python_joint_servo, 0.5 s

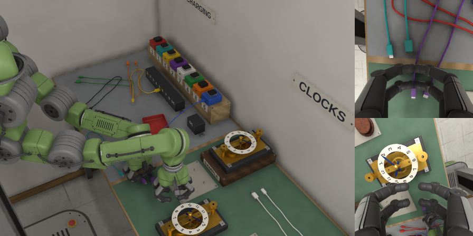R joints 32 -19 86 40 130 135 -63, 434 -422 939, 0 0 -100, -94 34 0, 16, tips 18 -16 130, 18 16 130, -18 16 131, -18 -16 131. L joints -52 31 16 42 134 119 14, 411 -192 815, -1 16 -99, 100 5 0, 0, tips 18 6 131, 18 -5 132, -18 -7 130, -18 8 130. Torso joints 748. Base. Camera 80 -1079 1966, 36 64 -68, 87 -50 -1
right.servo_j([0.567, -0.336, 1.498, 0.693, 2.268, 2.353, -1.099])
right.gripper.move(0.016)
right.move_thumb(0.018, -0.016, 0.130)
right.move_index(0.018, 0.016, 0.130)
right.move_middle(-0.018, 0.016, 0.131)
right.move_ring(-0.018, -0.016, 0.131)
left.servo_j([-0.911, 0.544, 0.281, 0.740, 2.342, 2.085, 0.251])
left.gripper.move(0.000)
left.move_thumb(0.018, 0.006, 0.131)
left.move_index(0.018, -0.005, 0.132)
left.move_middle(-0.018, -0.007, 0.130)
left.move_ring(-0.018, 0.008, 0.130)
torso.move(0.748)
base.move(0.000, 0.000, 0.000)

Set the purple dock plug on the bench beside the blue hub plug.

right.servo_j([0.567, -0.335, 1.496, 0.693, 2.268, 2.352, -1.099])
right.move_thumb(0.018, -0.016, 0.131)
right.move_index(0.018, 0.016, 0.131)
right.move_middle(-0.018, 0.017, 0.131)
left.servo_j([-0.759, 0.161, 0.720, 0.980, 2.177, 2.405, -0.421])
left.move_thumb(0.018, -0.002, 0.126)
left.move_index(0.018, 0.008, 0.124)
left.move_middle(-0.018, 0.002, 0.126)
left.move_ring(-0.018, -0.001, 0.125)
